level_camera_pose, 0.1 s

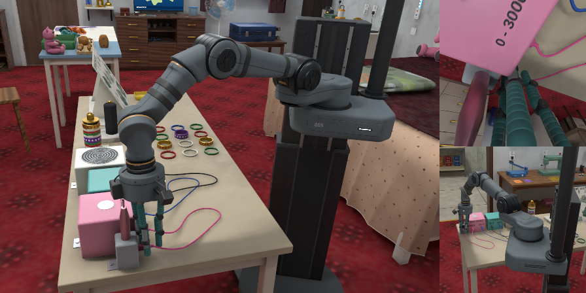R -139 608 719, 7 99 -8, 7 8 99, 30. Base. Camera 652, 2 43 90, 100 -5 0
R465652430507599492507508599030 B500500500

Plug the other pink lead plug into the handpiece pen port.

R466648430508599492506508600030
